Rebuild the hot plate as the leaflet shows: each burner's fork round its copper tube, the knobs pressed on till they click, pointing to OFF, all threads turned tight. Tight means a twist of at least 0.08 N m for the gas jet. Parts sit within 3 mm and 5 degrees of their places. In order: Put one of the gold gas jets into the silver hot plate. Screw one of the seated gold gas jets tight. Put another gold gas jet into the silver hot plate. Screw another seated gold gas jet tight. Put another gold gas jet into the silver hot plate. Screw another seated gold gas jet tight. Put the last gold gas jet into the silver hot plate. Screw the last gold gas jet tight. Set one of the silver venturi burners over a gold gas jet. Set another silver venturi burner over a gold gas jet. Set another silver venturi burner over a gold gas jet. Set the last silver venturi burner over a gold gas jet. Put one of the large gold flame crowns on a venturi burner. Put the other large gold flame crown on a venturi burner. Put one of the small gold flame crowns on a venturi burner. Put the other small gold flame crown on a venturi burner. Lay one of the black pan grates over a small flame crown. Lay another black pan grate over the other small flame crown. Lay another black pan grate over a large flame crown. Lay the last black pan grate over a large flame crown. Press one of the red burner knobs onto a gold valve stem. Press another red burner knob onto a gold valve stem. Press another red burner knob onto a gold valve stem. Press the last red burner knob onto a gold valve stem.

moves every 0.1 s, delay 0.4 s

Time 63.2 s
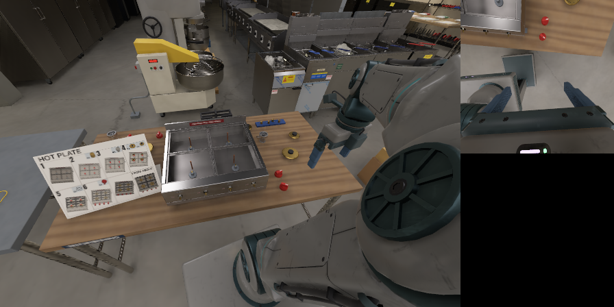C546 R567597336501600500593500536110e528523259 E479546

hold
R500497500
R500491500e500491500
R500482500e500482500
R500475500e500476500
R500473500e500477499
R500474500e500478500
R500477500e500478500
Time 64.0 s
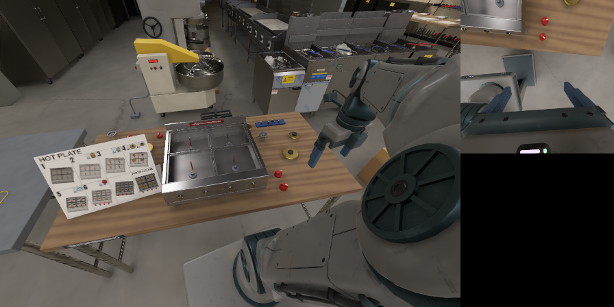C546 R567596336501600500593500536110e528523258 E479546

R500478500e500478501
R500480500e500478501
R500485500e500478502
R500493500e500486501
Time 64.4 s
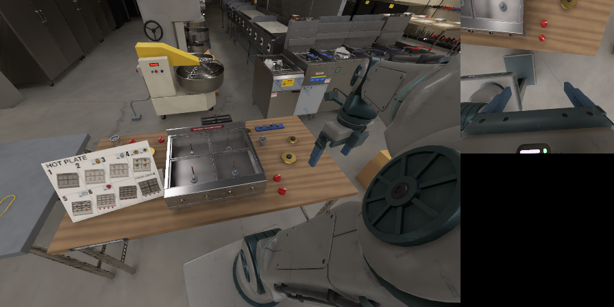C546 R567595336501600500593500536110e528523258 E479546

hold
hold
hold
hold
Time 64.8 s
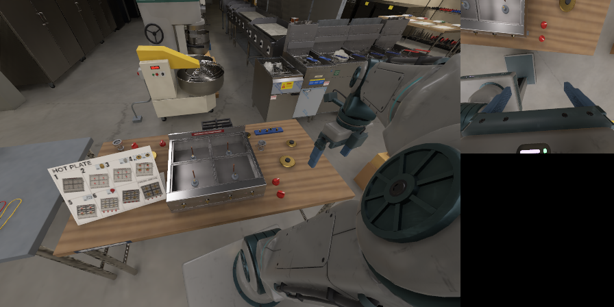C546 R568597336501600500593500536110e528523259 E479546

hold
B500500502
B500500507
B500500516
B500500525
B500500533
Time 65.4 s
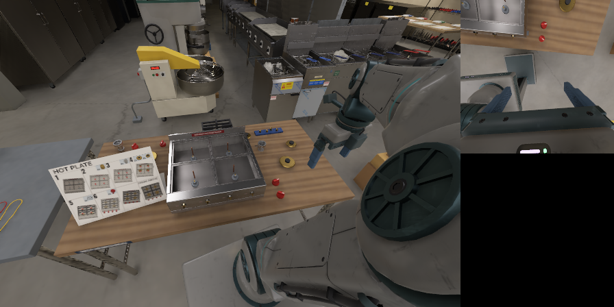C546 R568597336501600500593500536110e528523259 E479546

B500500540
R499500500 B500500547
B500500554
B500500560
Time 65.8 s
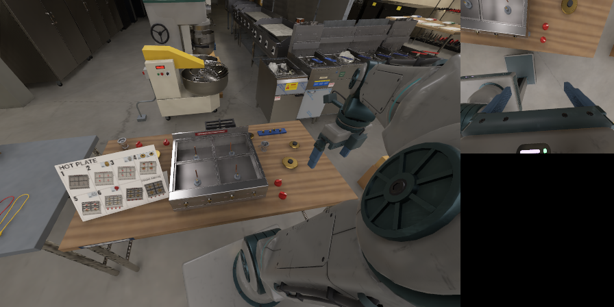C546 R568597336501600500593500536110e528523259 E479546

B500500566
R500500501 B500500571
B500500576
B500500581
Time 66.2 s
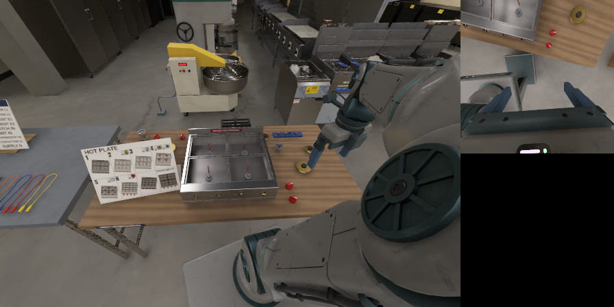C546 R567597336501600500593500536110e528523259 E479546

B500500585
B500500588
B500500590
B500500591
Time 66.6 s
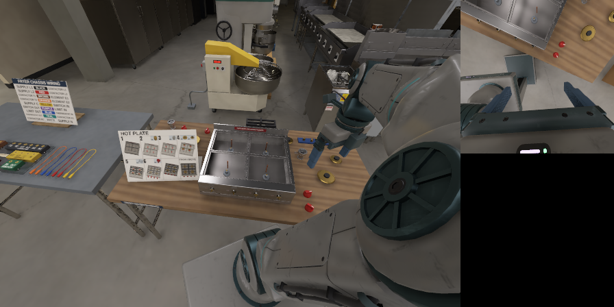C546 R567597336501600500593500536110e528523259 E479546

B500500592
B500500592
B500500592
B500500590
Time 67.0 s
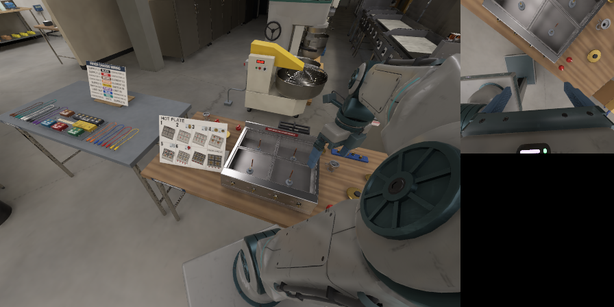C546 R567597336501600500593500536110e528523259 E479546

B500500588
B500500585
B500500581
B500500576
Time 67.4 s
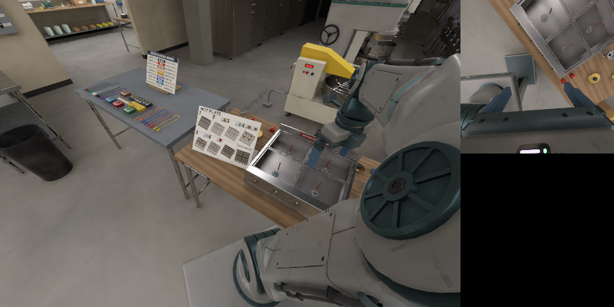C546 R567597336501600500593500536110e528523259 E479546

B500500571
B500500566
B500500560
B500500554
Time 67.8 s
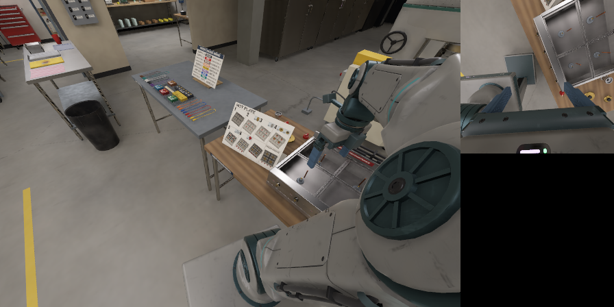C546 R567597336501600500593500536110e528523259 E479546

B500500546
B500500539
B500500531
B500500524
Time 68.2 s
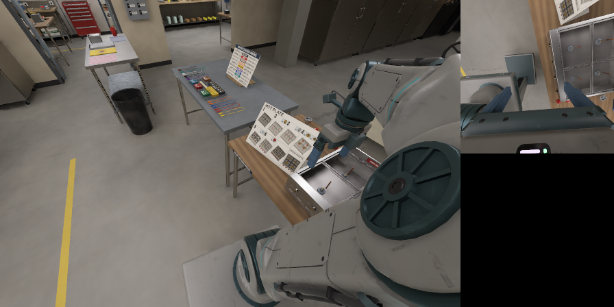C546 R567597336501600500593500536110e528523259 E479546

R501500499 B500500515
B500500507
B496500502
B488500502
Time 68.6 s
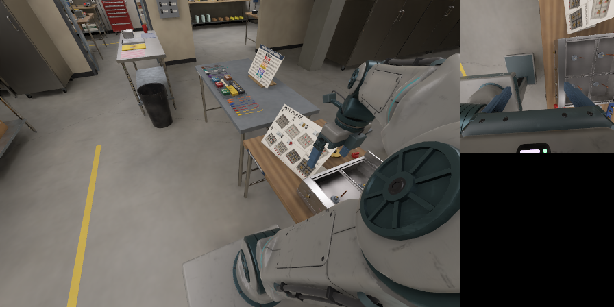C546 R567597336501600500593500536110e528523259 E479546

B476500505
B465499508
B454499510
B446499511
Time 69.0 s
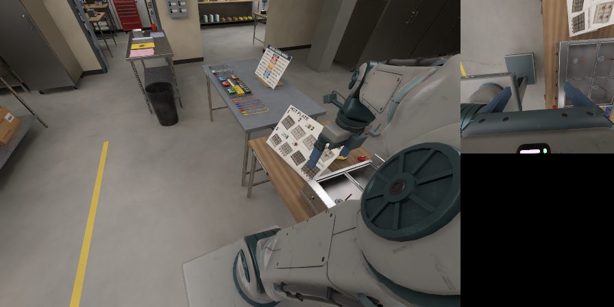C546 R568597336501600499593500536110e529523257 E479546

B438499511
B433499514
B429499514
B427499515
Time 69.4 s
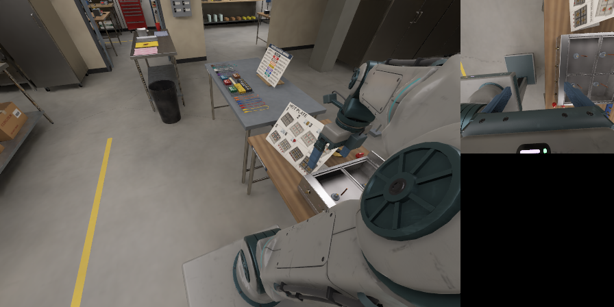C546 R568597336501600499593500536110e529523256 E479546

B426499515
B428499515
B432499514
B438499514
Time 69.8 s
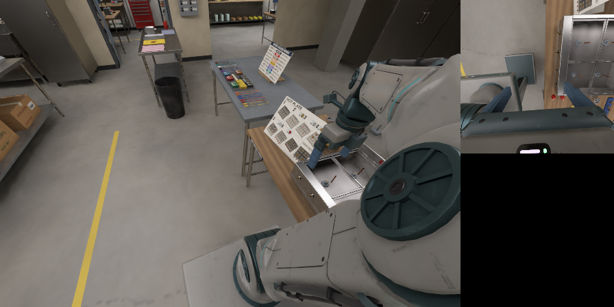C546 R568597336501600500593500536110e529523255 E479546

B445499512
B453499509
B462500507
B473500504
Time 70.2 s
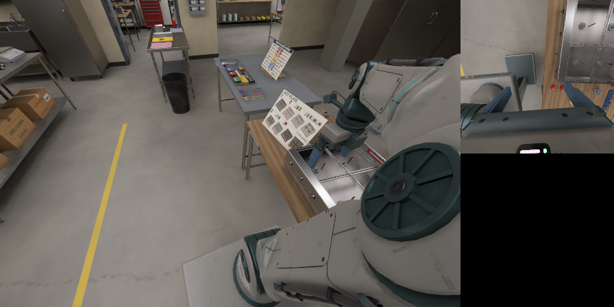C546 R567597336501600500593500536110e529523256 E479546

B485500502
B495500500
B499500494
B499500484
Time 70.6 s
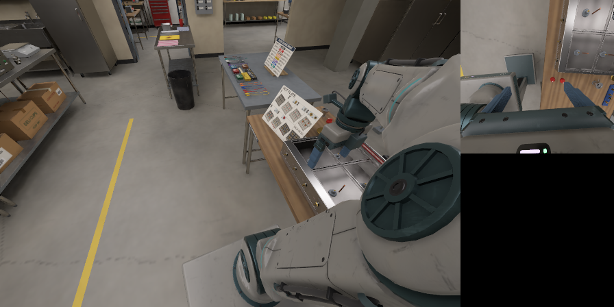C546 R567597336501600500593500536110e528523258 E479546

B497500472
B495500462
B493500453
B492500445
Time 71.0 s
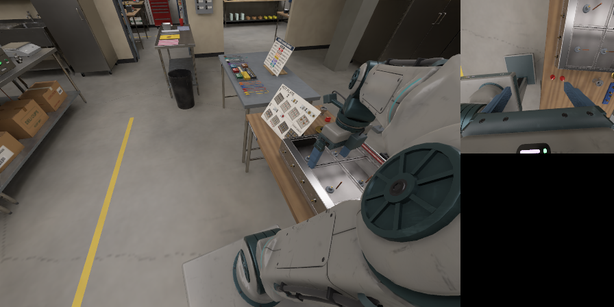C546 R568597336501600500593500536110e528523258 E479546

R501500499 B492500437
B491500430
B490501424
B489501418
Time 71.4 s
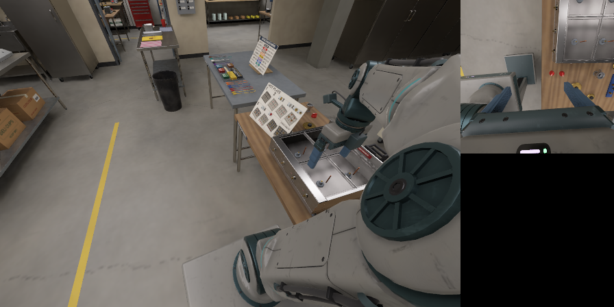C546 R568597336501600500593500536110e528523258 E479546

B488501414
B488501412
B488501410
B488501409
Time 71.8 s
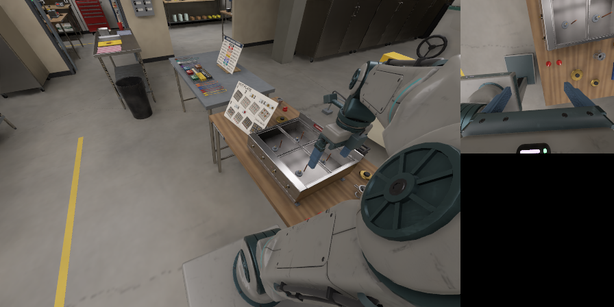C546 R568597336501600500593500536110e528523258 E479546

B488501410
B489501412
B489501416
B489501420
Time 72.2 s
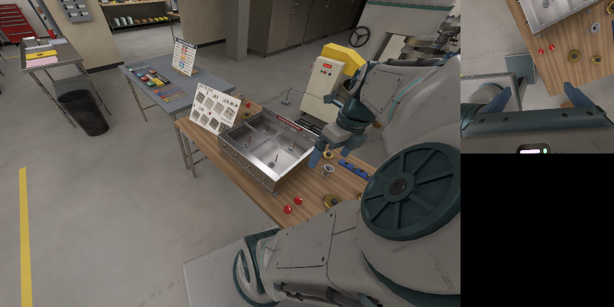C546 R568597336501600500593500536110e528523258 E479546

B490501426
B491501432
B492501439
B493500448
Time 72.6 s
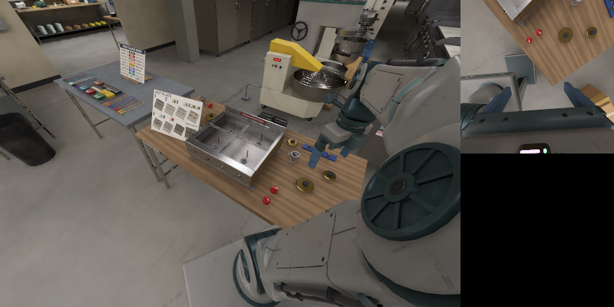C546 R568597336501600500593500536110e528523258 E479546

B494500457
B495500466
B497500475
B498500486
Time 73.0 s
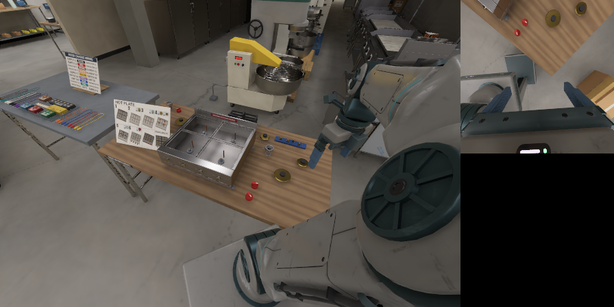C546 R568597336501600500593500536110e528523258 E479546

R499500501 B501500494
B510500492
B523500483
B537499471
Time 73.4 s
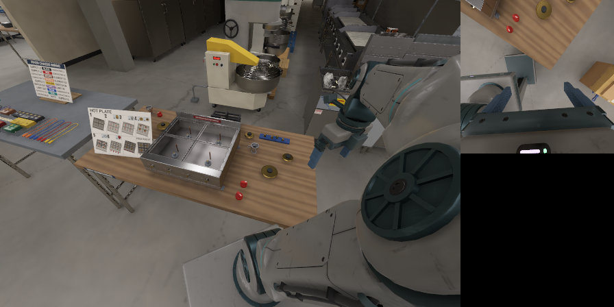C546 R568597336500600500593500536110e528523259 E479546

B549498461
R500500501 B558498453
B564497449
B567497447
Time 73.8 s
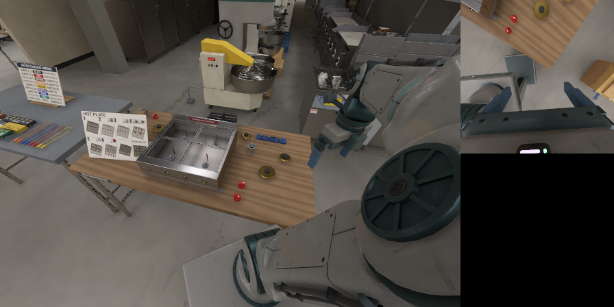C546 R567597336501600500593500536110e527523261 E479546

R501500500 B567497446
B564497451
B557498455
B547498463
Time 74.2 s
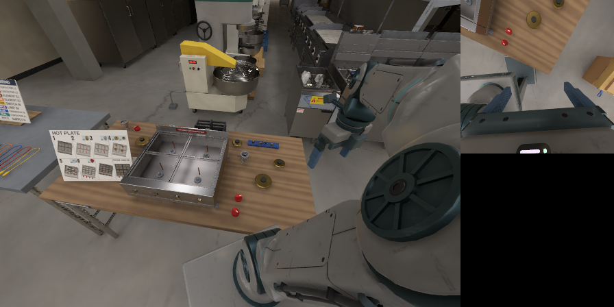C546 R568597336501600500593500536110e527523262 E479546

B534499474
B520499484
R500499499
hold
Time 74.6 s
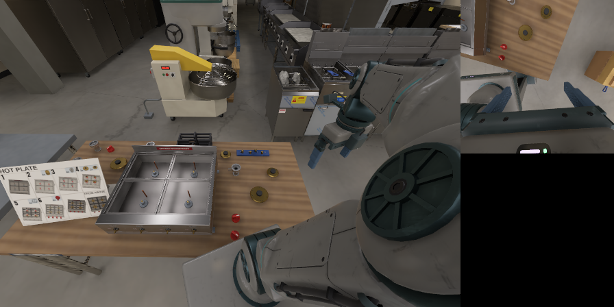C546 R568597335501600499593500536110e527523260 E479546

hold
hold
hold
hold
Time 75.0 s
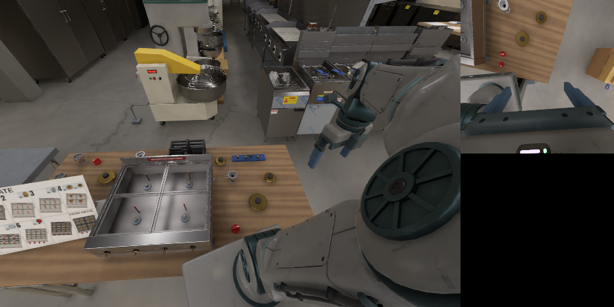C546 R568597336501600499593500536110e528523258 E479546

hold
hold
R495518520500493500492
R491536540500487500484
